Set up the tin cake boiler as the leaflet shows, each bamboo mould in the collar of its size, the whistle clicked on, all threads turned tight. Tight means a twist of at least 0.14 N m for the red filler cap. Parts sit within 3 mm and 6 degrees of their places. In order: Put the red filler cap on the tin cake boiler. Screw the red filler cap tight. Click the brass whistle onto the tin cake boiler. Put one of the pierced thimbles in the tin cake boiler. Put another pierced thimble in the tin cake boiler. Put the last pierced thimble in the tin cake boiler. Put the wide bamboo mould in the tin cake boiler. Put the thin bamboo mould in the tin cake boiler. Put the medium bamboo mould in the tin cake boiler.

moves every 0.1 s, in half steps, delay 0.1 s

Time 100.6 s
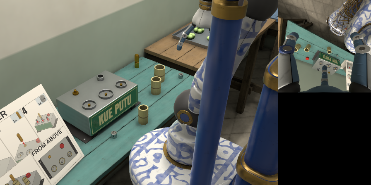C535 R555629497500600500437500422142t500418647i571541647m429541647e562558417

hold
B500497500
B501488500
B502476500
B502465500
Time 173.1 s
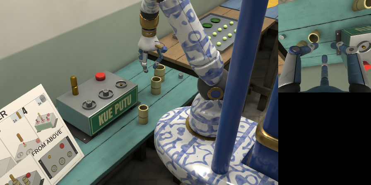C535 R511671541500600500401500484040t500472646i524514646m476514646e517567472

R577514575502520501500e495526568
R577514573503520499500e501530570
R577516573503520499500e504534571
R575522573502520501500
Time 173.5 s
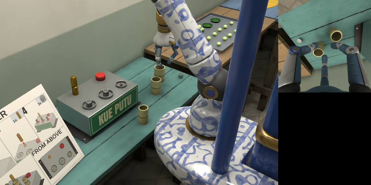C535 R528674558500600499400500499040t500472646i524514646m476514646e516573488

R572530571500520500500
R569542566500522500500
R559556557502520501500
R541564541503518499500e506550554
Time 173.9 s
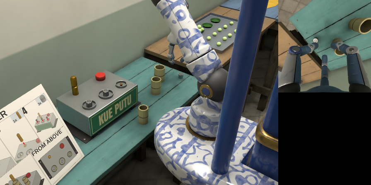C535 R544681573500600499401500515040t500472646i524514646m476514646e520582505

R522562522503514499500e498544539
R506548508502508501500
R502532501502504501500
R501516498
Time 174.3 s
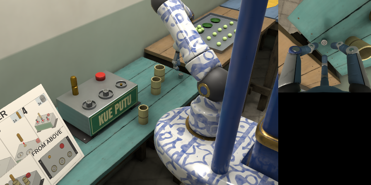C535 R550693579500600499403500525040t500472646i524514646m476514646e521592515

hold
R498500499
hold
R500500500
hold
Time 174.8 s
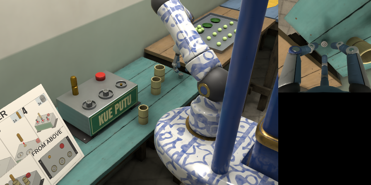C535 R550695579500600500403500526040t500472646i524514646m476514646e521592515

R500500500
hold
R500502500t500502500i498499500m502499500
R501518498t500501500m503499499
R504532495t500505499i493496498m507496498
R503534497t500499500i500499500m500499500
R503528499t500503499i497498499m503498499
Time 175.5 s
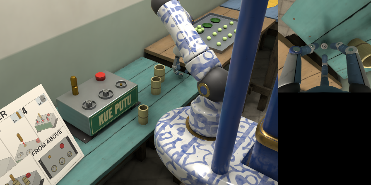C535 R550699579500600500403500525035t500474646i521513646m478513646e521594517

R500516500t500499501i502501501m498501501
R500506500t500502500i497499500m502499500
Rt500504499i494497498m506497498
R500500500t500500501i502501501m499501501
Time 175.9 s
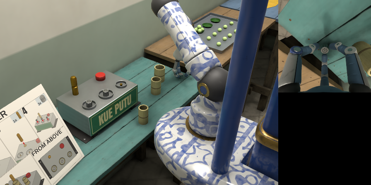C535 R550703579500600500403500525032t500475646i520512646m479512646e521596518

Rm497502501
Rt500497501
hold
hold
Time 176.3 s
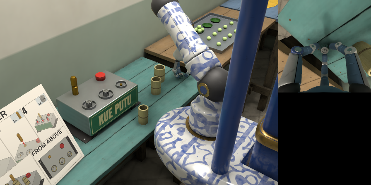C535 R550703579500600500403500525033t500475647i521512647m479512646e521596518

Rt500503500i497499500m502499500
Rt500509500i492496500m507496500
Rt500512500i489494500m510494500
Rt500506500i495497499m505497500
Rt500504498i494496497m505497498
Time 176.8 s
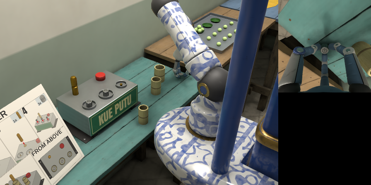C535 R550703579500600500403500525022t500482647i516510647m483510647e521596518

Rt500506496i491494494m509495495
Rt500508496i489493494m511494494
Ri489494495
hold
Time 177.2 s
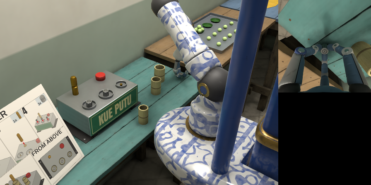C535 R550703579500600500403500525018t500483646i515508646m485509646e521596518

Rm509495495
hold
R500496500
R500478500
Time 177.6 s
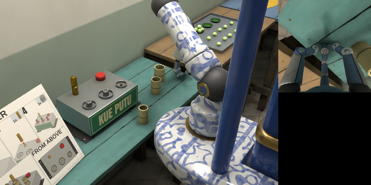C535 R550703579500600500403500525018t500483646i514508646m485509646e521596518

R497454497500498500500e493480481
R487434489500496500500
R475422479500496500500
R459424464500494500500
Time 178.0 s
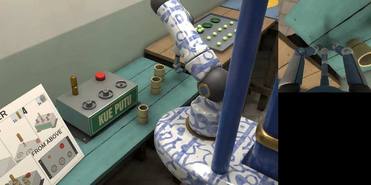C535 R549694578500600500403500524018t500483646i514508646m485509646e520591514

R443432450499494497500
R429446441499494497500e470458423
R424458436498494499500e473464422
R421468432498494499500e480466424
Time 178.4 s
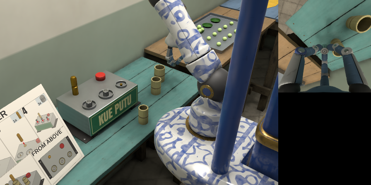C535 R537680568500600501402500520018t500483646i514508646m485509646e516580499

R421474432498494499500e485470424
R419476432500494500500e488474427
R419476432500494500500e494476427
R420476430497494501500e499480432
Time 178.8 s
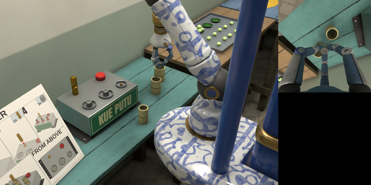C535 R520674553500600501401500516018t500483646i514508646m485509646e513573481

R422476431497494501500e500484435
R421476432498494499500
R420476430498494499500
R420478430500494500500
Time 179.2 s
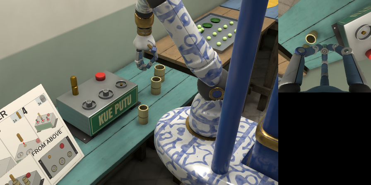C535 R502669538500600501401500511018t500483646i514508646m485509646e513569466

R423480433500494500500e501496450
R431488440497496501500m509494496e494502460
R444496452497496501500e492504472
R466506470
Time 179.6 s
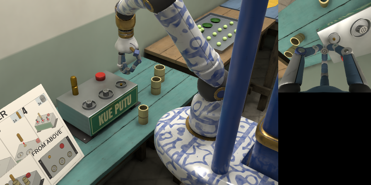C535 R486665523501600501400501507018t500483646i514508646m485508646e513568455

R482512486
R493510496
hold
hold
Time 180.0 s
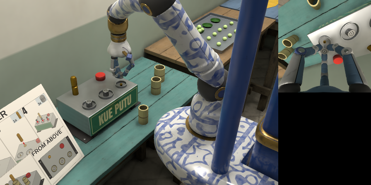C535 R480666519500600500400500506018t500483646i514508646m485508646e511569453

R500500500
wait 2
R503510499
R503522497
R501526498
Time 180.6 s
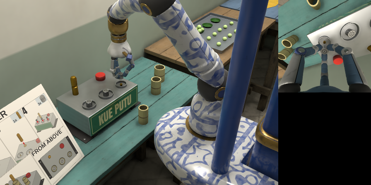C535 R481667519500600500400500506018t500483646i514508646m485508646e511569453

R500524500
R502520501
R500518500
R501514498
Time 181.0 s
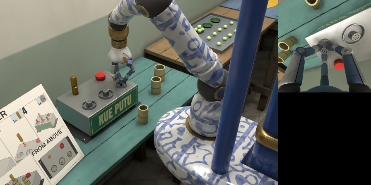C535 R481673519500600500400500506018t500483646i514508646m485508646e509570454

R500512500
R500508500
R500506500
hold
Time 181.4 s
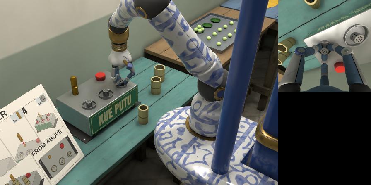C535 R481675519500600500400500506018t500483646i514508646m485508646e508571455

hold
R500500500
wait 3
R500500500
Ri491494495m510495495
hold
hold
Rt500506498i493496497m507496497
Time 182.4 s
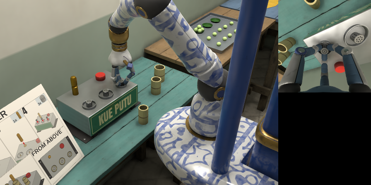C535 R481675519500600500400500506018t500483646i514508646m485508646e508571455

Rt500502499i498499499m502499499
Rt500499500i500501500m499500500
Rt500498500i501501500m499501500
Rt500498500i502501500m498501500
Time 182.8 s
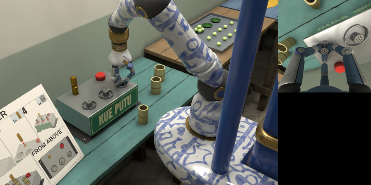C535 R481675519500600500400500506019t500483646i515509646m484509646e508571455

Rt500497500i503501500m497501500
Rt500496500i503502500m497502500
Rt500495500i504502500m496502500
Rt500495501
